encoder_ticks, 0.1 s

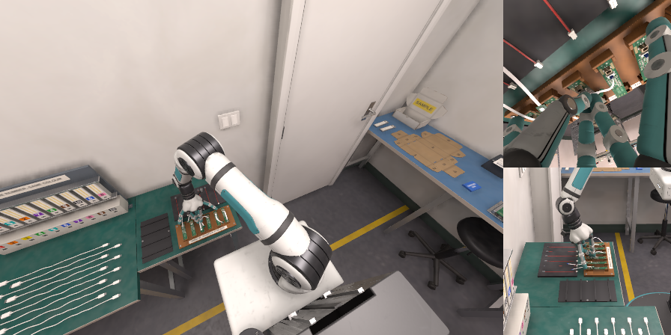R joints -27 61 87 14 56 -164, 464 259 842, -44 0 -90, -90 -1 44, 0, tips 0 -2 147, 98 -31 141, 6 5 151, -6 6 151, -98 -31 140. Torso joints 790. Base. Camera 11 157 1731, 58 -26 -77, -40 -92 0
1744,2746,3037,2202,2684,185,0,0,-2,147,98,-31,141,6,5,151,-6,6,151,-98,-31,140,790,0,0,2048

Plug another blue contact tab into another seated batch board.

1744,2752,3035,2204,2682,183,0,0,3,144,98,-32,141,-1,-2,146,1,-2,146,-98,-31,140,790,0,0,2048
